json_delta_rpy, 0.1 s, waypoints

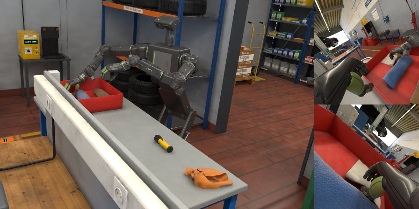R 583 -448 883, 31 -8 -95, 92 -22 32, 22, tips 15 28 124, 21 65 125, 4 65 125, -13 66 122, -28 68 109. L 562 -104 1089, 10 -41 -91, -63 68 -37, 32, tips 15 -23 124, 21 -70 125, 4 -70 126, -13 -71 122, -27 -73 109. Base. Camera 1971 1264 1670, -77 -53 -36, -59 81 8

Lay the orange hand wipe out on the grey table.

{"right": {"position": {"x": -7.3, "y": 3.0, "z": 11.4}, "rotation": {"roll": 1.3, "pitch": 5.9, "yaw": -0.1}, "grip": 0.27, "thumb": {"thumb_x": 0.0, "thumb_y": -2.0, "thumb_z": 0.0}, "index": {"index_x": 0.0, "index_y": 1.5, "index_z": 0.0}, "middle": {"middle_x": 0.0, "middle_y": 2.0, "middle_z": 0.0}, "ring": {"ring_x": 0.0, "ring_y": 2.0, "ring_z": 0.0}, "little": {"little_x": 0.4, "little_y": 1.3, "little_z": 0.0}}, "left": {"position": {"x": 0.5, "y": 0.6, "z": 0.3}, "thumb": {"thumb_x": 0.1, "thumb_y": 0.2, "thumb_z": 0.0}, "index": {"index_x": 0.0, "index_y": -0.1, "index_z": 0.0}, "middle": {"middle_x": 0.0, "middle_y": -0.1, "middle_z": 0.0}, "ring": {"ring_x": 0.0, "ring_y": -0.1, "ring_z": 0.0}, "little": {"little_x": 0.0, "little_y": -0.2, "little_z": 0.0}}}
